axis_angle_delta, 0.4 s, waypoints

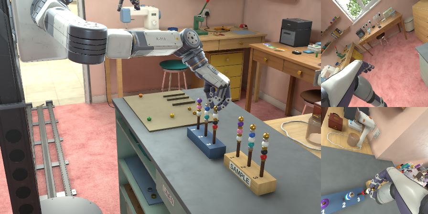R 519 -533 178, 0 1 -100, 76 -66 0, 6, tips 15 36 124, 23 55 125, 6 59 125, -10 41 58, -21 40 52. L 500 375 385, 0 0 -100, -96 -29 0, 96, tips 15 12 123, 21 -106 124, 4 -106 125, -13 -107 122, -28 -104 102. Base. Camera -22 -1452 591, 33 87 -37, 93 -36 0

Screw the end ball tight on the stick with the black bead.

right position: 0.1 -0.1 0.0; rotation: 0.00 0.00 -1.00 51.2; gripper: 0.0; thumb: 0.2 1.3 -0.4; index: -0.1 -0.4 -0.1; middle: 0.0 -0.7 -0.3; ring: 0.0 0.0 0.0; little: 0.0 0.1 -0.1
left position: 0.0 0.0 0.0
base: 0.0 0.0 0.0
